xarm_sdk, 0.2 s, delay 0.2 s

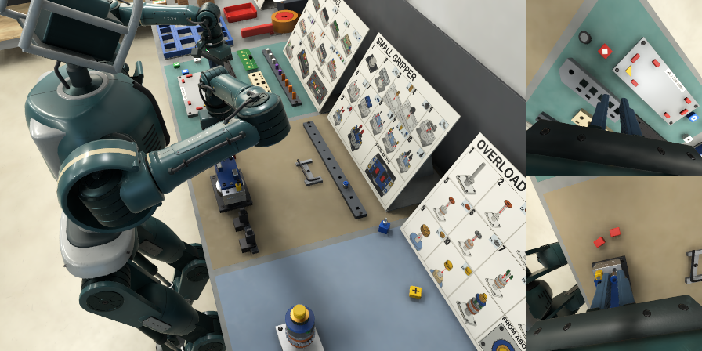R 304 107 105, 0 0 -100, 100 1 0, 13. L 350 448 109, 0 0 -100, -52 86 0, 20. Base. Camera 201 -889 938, 14 71 -69, 96 -26 -7
right.set_servo_cartesian([303.8, 106.8, 104.8, 179.9, 0.0, 90.4])
right.set_gripper_position(97)
left.set_servo_cartesian([349.8, 447.6, 109.2, 180.0, 0.1, -148.8])
left.set_gripper_position(152)
base.move(0.0, 0.0, 0.0)

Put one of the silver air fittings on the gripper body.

right.set_servo_cartesian([304.2, 108.3, 101.1, 179.9, -0.1, 90.4])
right.set_gripper_position(0)
base.move(0.1, 0.1, 0.0)
